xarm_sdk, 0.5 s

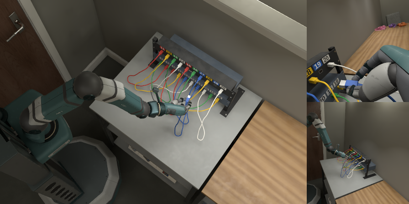R 636 -309 1029, 83 12 -54, 21 -97 11, 2, tips 15 34 124, 16 58 125, 7 45 63. Base. Camera 129 -672 2480, 25 30 -92, 75 -66 -1
arm.set_servo_cartesian([636.0, -309.4, 1029.5, 168.6, -56.8, 21.9])
arm.set_gripper_position(17)
arm.move_thumb(15.4, 34.4, 124.1)
arm.move_index(15.9, 57.9, 124.9)
arm.move_middle(6.8, 44.7, 63.1)
base.move(0.0, 0.0, 0.0)

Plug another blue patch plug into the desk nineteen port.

arm.set_servo_cartesian([738.6, -347.2, 1010.7, 166.4, -55.6, 26.0])
arm.set_gripper_position(0)
arm.move_thumb(17.3, 51.3, 118.1)
arm.move_index(18.7, 41.8, 118.8)
arm.move_middle(6.8, 44.8, 63.1)
